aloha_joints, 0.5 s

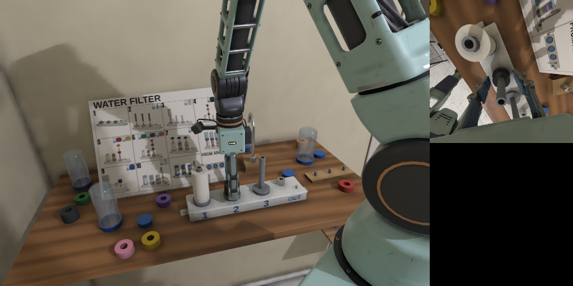R joints -6 28 -20 124 18 31 -78, 416 -78 928, 0 0 -100, 77 -63 0, 62. Torso joints 414. Base. Camera 0 335 1367, 67 -58 -47, -68 -74 -5
[-0.103, 0.488, -0.345, 2.160, 0.307, 0.542, -1.355, 0.45, 0.414, 0.000, 0.000, 0.000]

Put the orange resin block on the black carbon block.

[-0.164, 0.314, -0.420, 2.118, 0.182, 0.746, -1.257, 0.45, 0.414, 0.000, 0.000, 0.000]
